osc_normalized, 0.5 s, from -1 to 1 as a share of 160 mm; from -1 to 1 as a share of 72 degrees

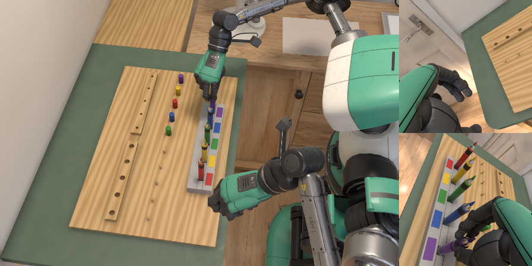R 485 -201 117, 1 0 -100, 26 96 1, 8, tips 14 35 124, 24 57 125, 6 58 125, -10 43 56, -22 41 51. L 380 249 280, 0 -1 -100, -99 -15 1, 42, tips 15 -18 124, 23 -75 125, 6 -75 125, -10 -40 66, -21 -39 59. Base. Camera 387 698 1121, 9 -59 -80, -99 -15 0

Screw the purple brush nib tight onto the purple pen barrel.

[0.000, -0.008, 0.000, -0.009, -0.003, 0.301, 0.69, -0.008, -0.065, 0.011, 0.008, 0.050, 0.010, 0.000, 0.053, 0.008, 0.000, 0.000, 0.000, 0.000, 0.000, 0.000, 0.000, 0.000, 0.000, 0.000, 0.000, 0.000, 0.13, 0.000, 0.000, 0.000, 0.000, 0.000, 0.000, 0.000, 0.000, 0.000, 0.000, 0.000, 0.000, 0.000, 0.000, 0.000, 0.000, 0.000, 0.000]
